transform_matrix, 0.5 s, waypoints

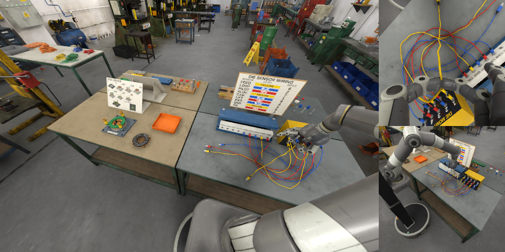R 587 -298 263, 11 11 -99, 71 68 15, 0, tips 0 -12 157, 30 94 176, 0 8 160, -30 94 176. Base. Camera 15 178 889, 64 19 -74, 29 -96 0
matrix: -0.691 0.714 0.113 0.587 0.723 0.683 0.105 -0.298 -0.002 0.155 -0.988 0.263; gripper: 0.000; thumb: 0.000 -0.012 0.157; index: 0.030 0.094 0.176; middle: 0.000 0.008 0.160; ring: -0.030 0.094 0.176
base: 0.000 0.000 0.000

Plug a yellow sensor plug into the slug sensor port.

matrix: -0.454 0.873 0.176 0.525 0.891 0.447 0.080 -0.451 -0.009 0.193 -0.981 0.150; thumb: 0.000 -0.005 0.154; index: 0.030 0.095 0.177; middle: 0.000 -0.003 0.153
